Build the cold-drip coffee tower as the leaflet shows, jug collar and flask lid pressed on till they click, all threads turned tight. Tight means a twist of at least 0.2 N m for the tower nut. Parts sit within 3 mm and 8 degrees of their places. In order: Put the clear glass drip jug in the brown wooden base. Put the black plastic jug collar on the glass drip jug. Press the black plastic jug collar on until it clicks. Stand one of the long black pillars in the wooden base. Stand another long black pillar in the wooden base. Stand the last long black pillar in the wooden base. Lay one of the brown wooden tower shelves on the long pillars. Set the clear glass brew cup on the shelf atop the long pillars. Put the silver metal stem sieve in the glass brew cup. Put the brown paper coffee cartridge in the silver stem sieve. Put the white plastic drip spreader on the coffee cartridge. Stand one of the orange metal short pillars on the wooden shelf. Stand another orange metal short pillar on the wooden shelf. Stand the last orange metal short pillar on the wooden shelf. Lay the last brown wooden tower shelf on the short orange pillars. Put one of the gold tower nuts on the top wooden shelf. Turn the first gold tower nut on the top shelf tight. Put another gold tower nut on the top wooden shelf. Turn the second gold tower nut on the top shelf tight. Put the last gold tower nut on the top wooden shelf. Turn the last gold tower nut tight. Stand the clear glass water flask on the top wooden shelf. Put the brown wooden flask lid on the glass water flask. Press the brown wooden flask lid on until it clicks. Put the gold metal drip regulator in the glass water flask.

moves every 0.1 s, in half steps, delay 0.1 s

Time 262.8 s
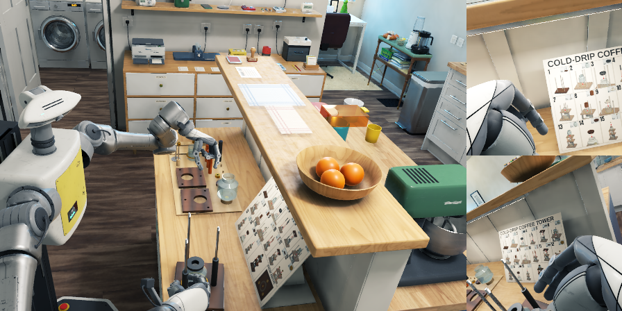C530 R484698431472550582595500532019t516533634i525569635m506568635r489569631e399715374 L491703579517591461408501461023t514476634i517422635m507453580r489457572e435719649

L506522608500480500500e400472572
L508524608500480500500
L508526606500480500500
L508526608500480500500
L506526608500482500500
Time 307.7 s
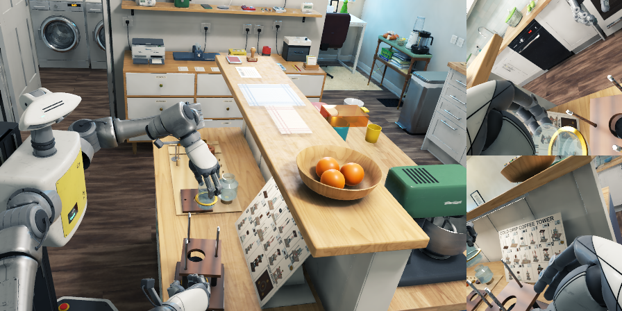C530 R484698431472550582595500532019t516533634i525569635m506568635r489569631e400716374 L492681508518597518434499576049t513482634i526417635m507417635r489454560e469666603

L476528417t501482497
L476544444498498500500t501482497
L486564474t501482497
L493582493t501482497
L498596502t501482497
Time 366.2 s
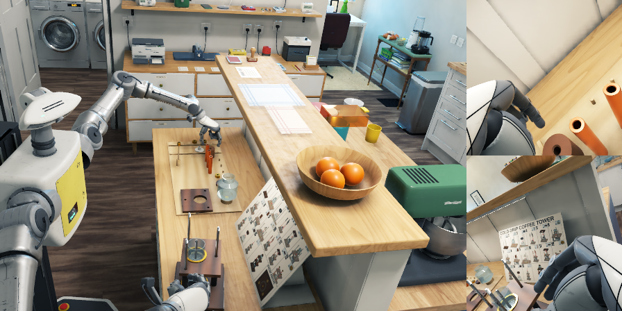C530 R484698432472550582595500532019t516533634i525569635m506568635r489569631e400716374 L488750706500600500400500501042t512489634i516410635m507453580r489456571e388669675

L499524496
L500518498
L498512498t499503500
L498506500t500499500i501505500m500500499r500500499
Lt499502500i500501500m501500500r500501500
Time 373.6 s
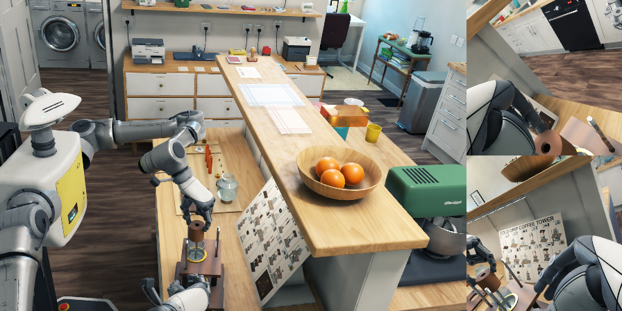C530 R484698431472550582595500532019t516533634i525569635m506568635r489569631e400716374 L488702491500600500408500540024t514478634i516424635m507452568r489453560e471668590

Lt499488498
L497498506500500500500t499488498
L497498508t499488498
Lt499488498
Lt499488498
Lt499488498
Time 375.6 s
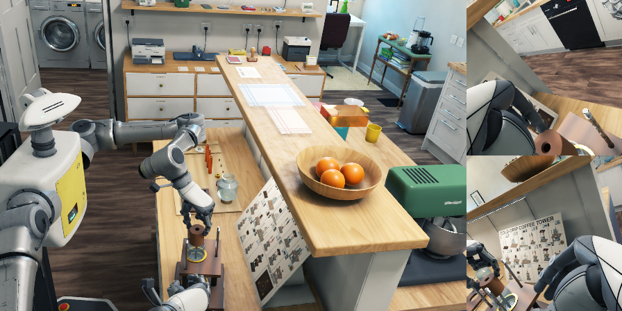C530 R484698431472550582595500532019t516533634i525569635m506568635r489569631e400716374 L488706492501600501408500540024t514478634i517424635m507452568r489453560e472671590

L498506500t498488498
L498506502t498489498
L498512502t498489498
L498520502t498488498
L498528502t499488498
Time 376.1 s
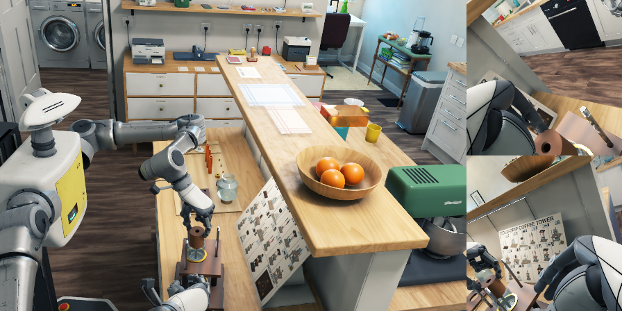C530 R484698431472550582595500532019t516533634i525569635m506568635r489569631e400716374 L488708491501600501408500540024t514478634i517424635m507452568r489453560e472672590

L497532504t499488498
L497530504t499488498
L498526502t499488498
L496520501t499488498
Lt499488498
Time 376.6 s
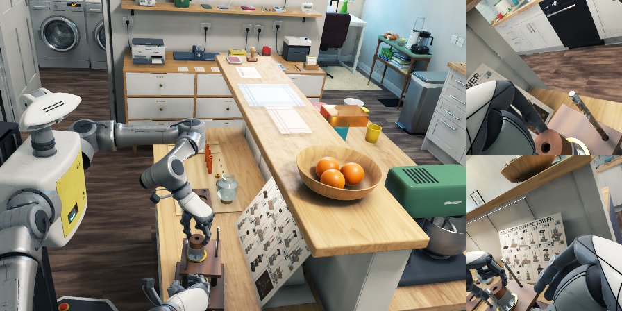C530 R484698431472550582595500532019t516533634i525569635m506568635r489569631e400716374 L488716491501600501408500540024t514478634i517424636m507452568r489453560e472677590

Lt499488498
Lt499489498
Lt499489498
Lt499494499i500506499
L500496502t500499500i500500501
Lt500501500i500499500
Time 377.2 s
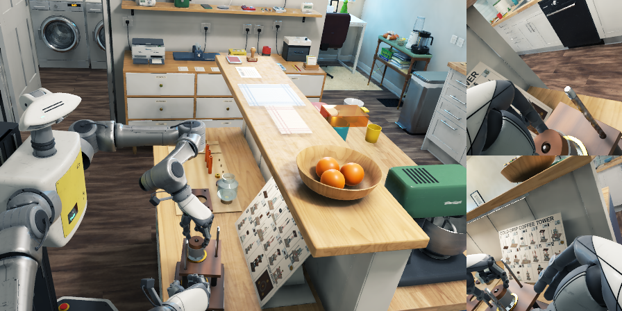C530 R484698431472550582595500532019t516533634i525569635m506568635r489569631e400716374 L488717491501600501408500540024t514478634i517423636m507452568r489453560e472678590

L498496502
Lt500501500i500500499
L498496502t500501500i500499500
L498496502t499505500i500495500m500500501
L498494502i500493500m500501506r500502505
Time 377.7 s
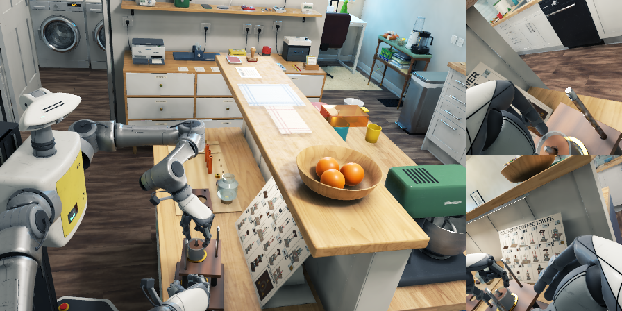C530 R484698431472550582595500532019t516533634i525569635m506568635r489569631e400716374 L488717491501600501408500540027t514480634i517421636m507452568r489453560e472678590

L498484502t500503500i500495500
L497468504m500500507r500501506
L497468504m500500506r500501506
L498486502m500500505r500501505
L498498502m500500504r500502504
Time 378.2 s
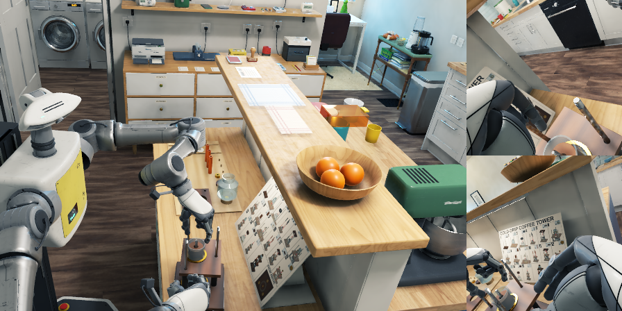C530 R484698431472550582595500532019t516533634i525569635m506568635r489569631e400716374 L488712491501600501408501540033t513484634i517415636m507453577r489455568e472675590

Lm500500502r500501502
hold
hold
L498476502t500497500i499504500
L498452502t501495500i500505500
L499432504i500505500e495454495
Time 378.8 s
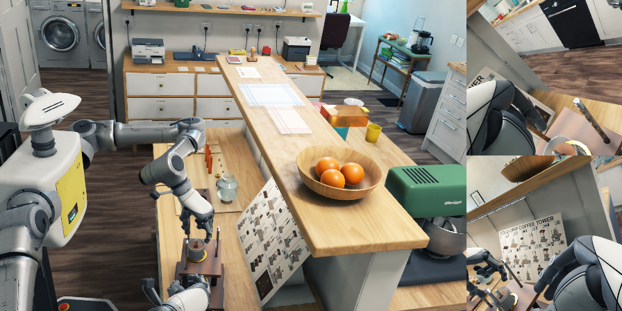C530 R484698431472550582595500532019t516533634i525569635m506568635r489569631e400716374 L488711491501600501408500540033t513483634i517416636m507453580r489457571e472674590

L502428510t501496500i500505500e493452505
L509434532500498500500t501496500
L516450557t500500499i500502500
L522468584500496500500t500495499i500506499m500500499r500500499
L521480602500494500500t500499500i500501500m500500501r500500501
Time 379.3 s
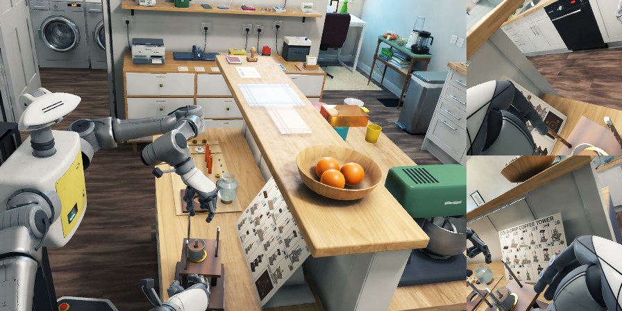C530 R484698431472549582595500532019t516533634i525569635m506568635r489569631e400716374 L490695497501600501408500539023t514477634i517422636m507453580r489457571e470664595

L517490612500494500500i500503499m500500501r500500501
L513498611500496500500t500500501i500498500m500500501r500500501
L511502611500496500500
L509506613502494500500
L507508612502494500500e449508593
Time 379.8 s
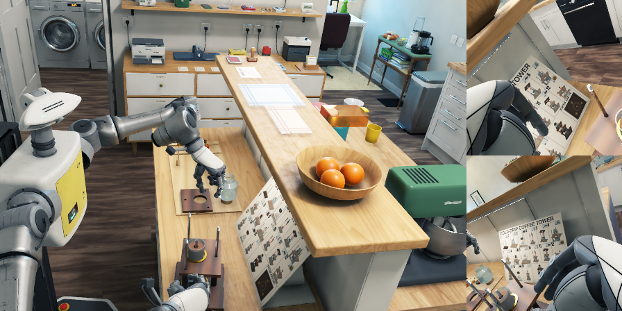C530 R484698431472550582595500532019t516533634i525569635m506568635r489569631e400716374 L495693525501600500406501535021t514475634i517424635m507453580r489457572e463667621

L505510614502494502500
L503512614500492502500
L503514614500492500500
L501516611500492500500
L501516611502492500500
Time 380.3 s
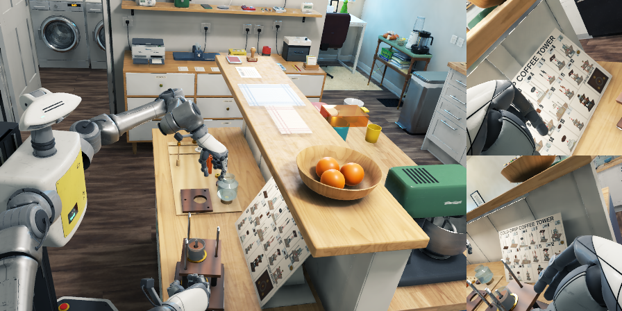C530 R484698431472550582595500532019t516533634i525569635m506568635r489569631e400716374 L497696555501600500404501529021t514475634i517424635m507453581r489457572e446670645

L499516611502492500500
L497518611500492500500
L495520611500492502500e410492557
L495522613500490502500
L495522613500490500500
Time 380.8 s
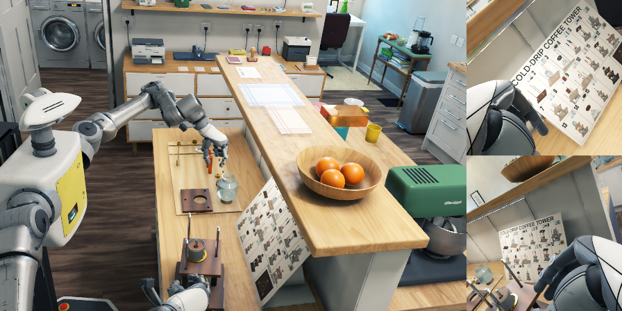C530 R484698431472550582595500532019t516533634i525569635m506568635r489569631e400716374 L497701584501600501402500522021t514475634i517424635m507453581r489457572e424670663

L495522611500490500500
L494524608500490500500
L492524608500490500500
L489526610500490500500
L489526610500490498500
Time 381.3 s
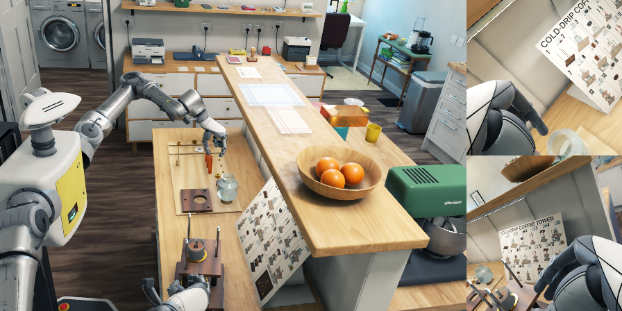C530 R484698431472550582595500532019t516533634i525569635m506568635r489569631e400716374 L495708613500600500401500513021t514475634i517424635m507453581r489457572e400665672

L490526608502490498500
L490526608502492500500
L488530607500492500500
L486530607500490500500
L484530607500490500500
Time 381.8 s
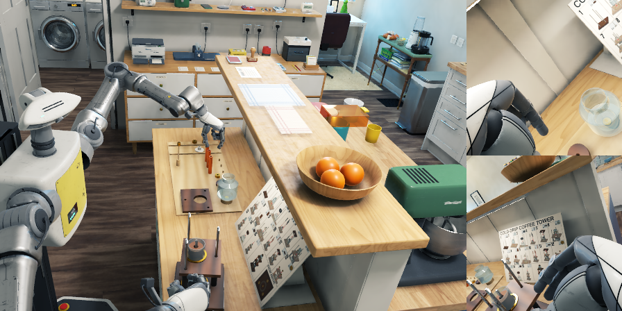C530 R484698431472550582595500532019t516533634i525569635m506568635r489569631e400716374 L493715642500600500400500505021t514475634i517424635m507453581r489457572e383658672

L484532605500492500500
L482534604502492498500
L482534604502492498500
L480534604500492500500
L480536604500494500500
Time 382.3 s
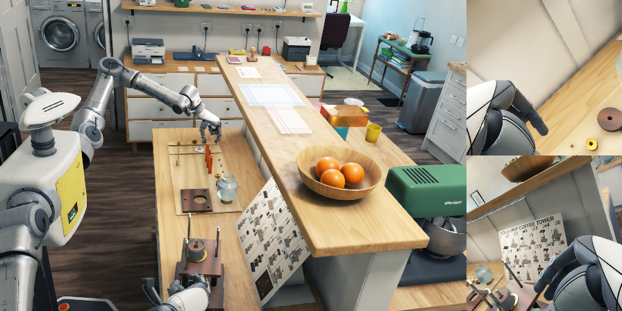C530 R484698431472550582595500532019t516533634i525569635m506568635r489569631e400716374 L489724670500600500400500498021t514475634i517424635m507453581r489457572e377654671

L478538602502494500500
L476540602502494500500
L473542599502494500500
L471546597502494500500
L470550593500494500500
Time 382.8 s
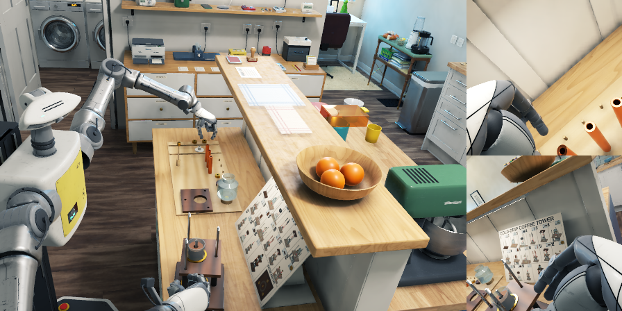C530 R484698431472550582595500532019t516533634i525569635m506568635r489569631e400716374 L483735697500600500400500492021t514475634i517424635m507453581r489457572e378656672

L468556590500494500500
L468562578502494498500
L469562560
L475556535502498500500
L486542512
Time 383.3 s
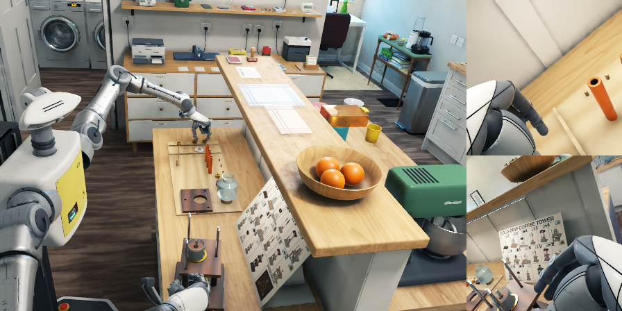C530 R484698432472550582595500532019t516533634i525569635m506568635r489569631e400716374 L475751718501600500401501488021t514475634i517424635m507453581r489457572e383664674

L496522501
L498506500
hold
hold
L498498498500498500500
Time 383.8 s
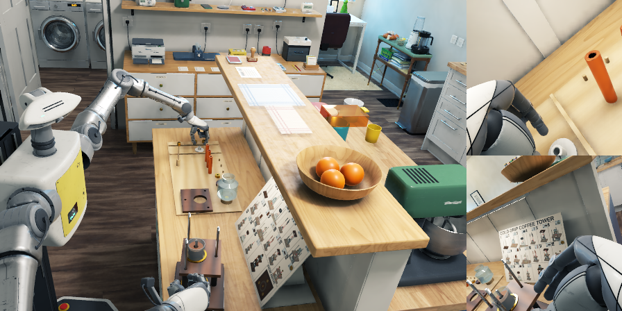C530 R484698432472550582595500532019t516533634i525569635m506568635r489569631e400716374 L474757720500600500401500488021t514475634i517424635m507453581r489457572e384667675

hold
L498504500t501495500i500503500
L498514500i500504500
L498522500
L498522500i499501500e512508500
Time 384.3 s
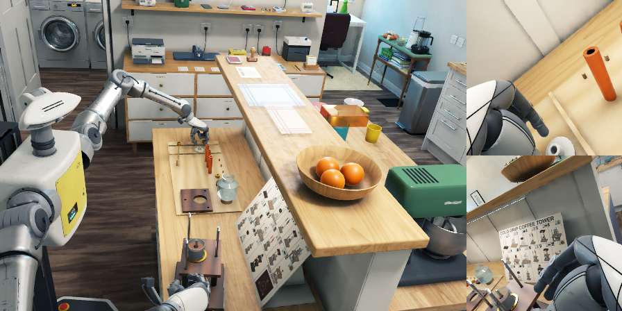C530 R484698431472550582595500532019t516533634i525569635m506568635r489569631e400716374 L474759720500600500401500487015t515471634i517426635m507453580r489457572e385668675

L498516500t500494499i500505499m500500498r500500498
L498508498t500499500i499502500m500500499r500500499
Lt500497499i500503499
Lt500503500i500500501m500500501r500500501
L498498500
hold
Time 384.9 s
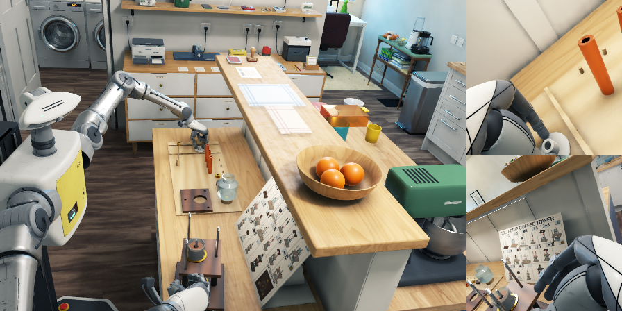C530 R484698432472550582595500532019t516533634i525569635m506568635r489569631e400716374 L474763720500600500401500487010t516468634i517429635m507453579r489457571e386669675

hold
hold
L498498498
L499498496
L499496496
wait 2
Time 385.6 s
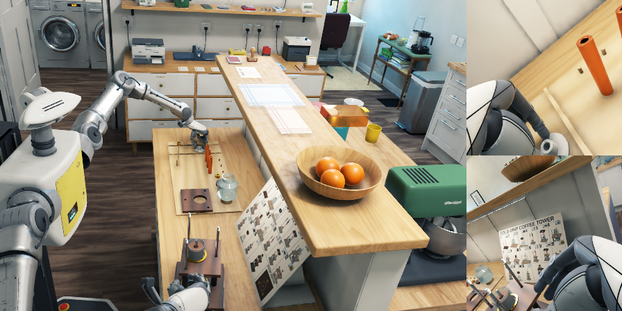C530 R484698432472550582595500532019t516533634i525569635m506568635r489569631e400716374 L474763720500600500401500487013t515470634i517429636m507453580r489457571e386669675

hold
L498500500t501497500i500505499
L498502498t501495500i500507499
Li500506500
Lt500496500i500504500
Lt500499500
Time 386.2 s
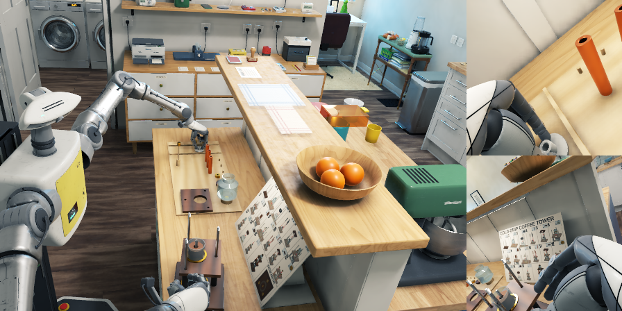C530 R484698432472550582595500532019t516533634i525569635m506568635r489569631e400716374 L474763719500600500401500487006t516466634i517435636m507453580r489457571e386669675

Lt500497499i501504498r500500499
Lt500493498i501508497m500500497r500500497
L498494500t501489497i502510497
L498474500t501489497m500500496r500500497
L498450500t501489497m500500497r500500497
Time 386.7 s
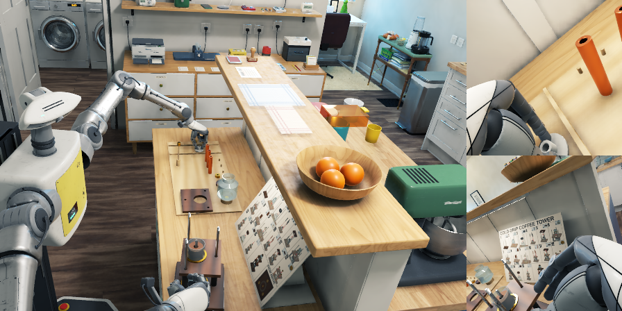C530 R484698432472550582595500532019t516533634i525569635m506568635r489569631e400716374 L474763719500600500401500487004t516465634i517437635m507453577r489457569e386669675

L498426500t501489497i501510497m500500497r500500497
L499414496t501490497m500500497r500500497
L509416479500502500500t501490497m500500497r500499497
L522426461
L528434437500504500500t501490497m500500497r500499497
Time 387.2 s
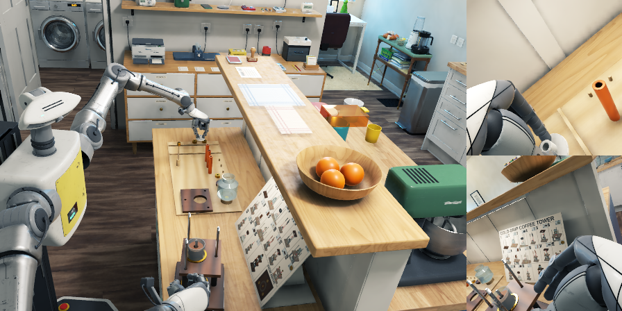C530 R484698431472550582595500532019t516533634i525569635m506568635r489569631e400716374 L475743717500600500401500487004t516464634i517437635m507453573r489456564e381661674

L531438418500504500500
L529446405500504500500t501490497m500500497r500499498
L527452401498504500500
L524458398498506500500t501490497m500499498r500499499
L522460398498506500500
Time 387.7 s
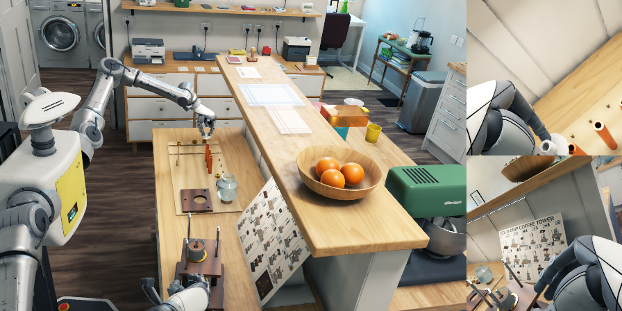C530 R484698431472550582595500532019t516533634i525569635m506568635r489569631e400716374 L484729694500600501400500491004t516464634i517437635m507453569r489455561e377654672

L520462398498506500500
L518464396498506500500t501490497m500500499r500499499
L516466395500506500500t501490497
L514468393500506500500t501490497
L514470393498506500500t501490497
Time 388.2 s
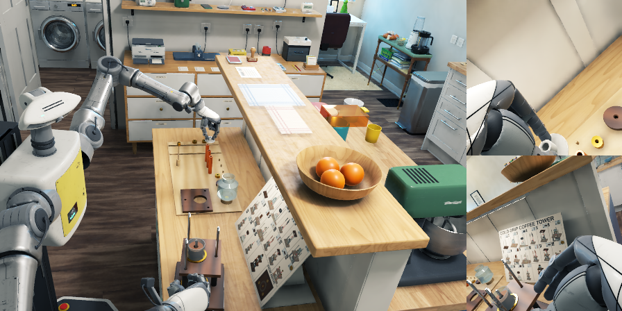C530 R484698431472550582595500532019t516533634i525569635m506568635r489569631e400716374 L489720667500600501400500496004t516464634i517436635m507452568r489453560e376652671

L512472393498508500500t501490497
L512472393498508500500t501490497
L510472392498508500500t501490497
L508474392498508500500t501490497
L508474392500508500500t501490497i502511496e561532501
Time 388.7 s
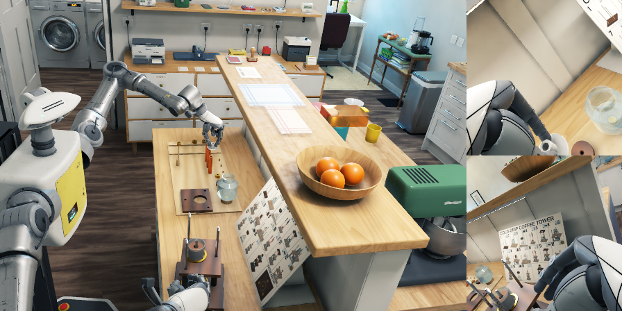C530 R484698431472550582595500532019t516533634i525569635m506568635r489569631e400716374 L493713638500600501400500502004t516464634i517436635m507452568r489453560e383657672

L508476392500508500500t501490497
L506476392498508500500t501490497
L504478391498508502500t500490497
L504478391500508502500t500490497i501510497
L504480391500508500500t500490497
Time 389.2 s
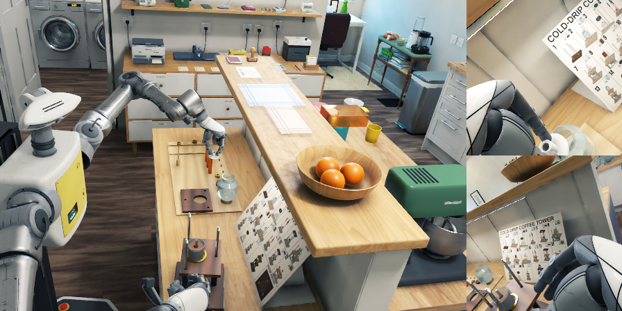C530 R484698431472550582595500532019t516533634i525569635m506568635r489569631e400716374 L495707609500600500400500509004t516465634i517437635m507452568r489453560e401666672

L502480391500508500500t501489497
L500482391498510500500t501490497
L500482391498510500500t501490497
L500484391500508500500t501490497
L498484391500506500500t501490497e595502432
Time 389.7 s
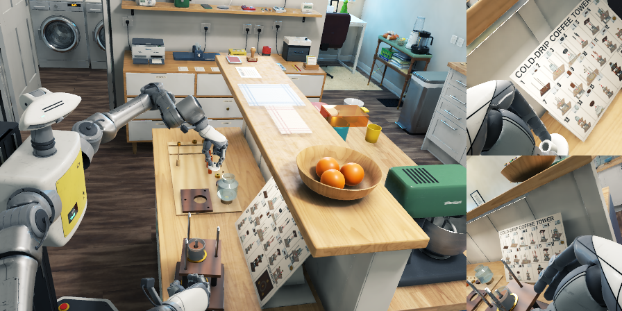C530 R484698431472550582595500532019t516533634i525569635m506568635r489569631e400716374 L497702580500600500401500517004t516465634i517437635m507452568r489453560e426673662

L496484390500506500500t501490497e587498430
L494484390498508500500t501490497e582498424
L494488390498508500500t501490497e580500415
L494488392498506500500t501490497e574498410
L492490394500506500500t501490497e566492409
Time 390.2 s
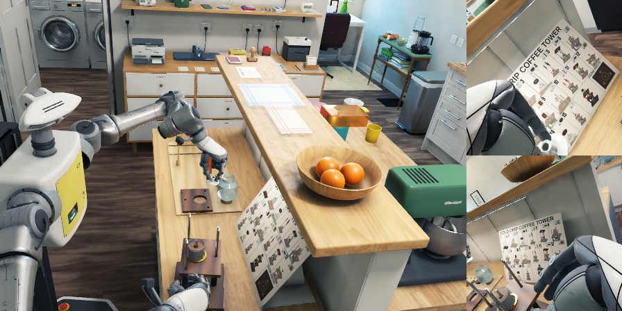C530 R484698431472550582595500532019t516533634i525569635m506568635r489569631e400716374 L496699551500600500403500522004t516465634i517437635m507452568r489453560e449672643

L490492391500506500500t501490497
L488496391498506498500t501490497
L486498393498506498500t501490497
L484500392t501490497
L482502394498504500500t501490497
